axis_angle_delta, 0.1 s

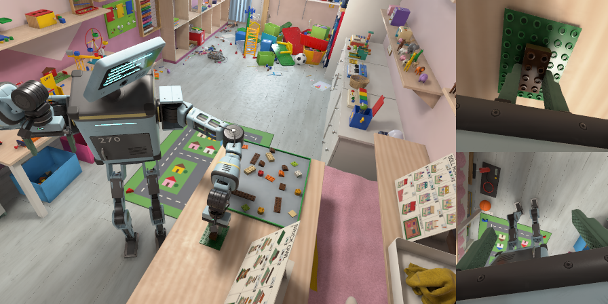R 398 -164 426, 0 0 -100, 0 -100 0, 110. L 539 385 29, 0 0 -100, -53 -85 0, 30. Base. Camera 1216 212 1081, -73 21 -65, 21 97 8

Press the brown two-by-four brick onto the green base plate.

right position: 0.1 0.1 -0.1; rotation: -0.37 0.93 0.02 0.1
left position: -0.1 0.1 -1.8; rotation: 0.67 0.74 0.03 0.2; gripper: 0.0
base: 0.0 0.0 0.0
